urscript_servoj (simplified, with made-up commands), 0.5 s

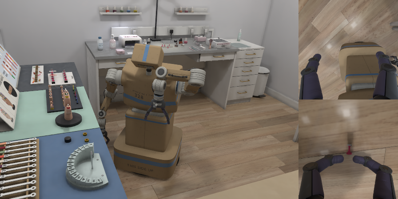R joints -21 18 9 70 -21 -24 79, 28 -423 38, 0 0 -100, 45 -89 0, 18, tips 0 -18 130, 0 17 131. L joints 149 18 -92 114 -84 34 -82, 385 136 603, 0 0 -100, 0 -100 0, 126, tips 0 75 146, 0 -74 147. Torso joints 29. Base. Camera 1757 441 1412, -87 -23 -43, -28 96 5
right: servoj([-0.3651, 0.3186, 0.1571, 1.2245, -0.3714, -0.4269, 1.3743])
right: rq_move(218)
right: set_thumb([0.000, -0.018, 0.130])
right: set_index([0.000, 0.017, 0.131])
left: servoj([2.5955, 0.3075, -1.6007, 1.9935, -1.4649, 0.5988, -1.4328])
left: rq_move(0)
left: set_thumb([0.000, 0.075, 0.146])
left: set_index([0.000, -0.074, 0.147])
set_torso([0.029])
set_base([0.000, 0.000, 0.0000])

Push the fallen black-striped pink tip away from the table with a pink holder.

right: servoj([-0.3133, 0.3120, 0.1223, 1.2071, -0.3368, -0.5273, 1.3647])
right: rq_move(219)
left: servoj([2.5933, 0.3084, -1.6020, 1.9944, -1.4644, 0.5985, -1.4334])
set_base([0.000, 0.000, -0.0001])
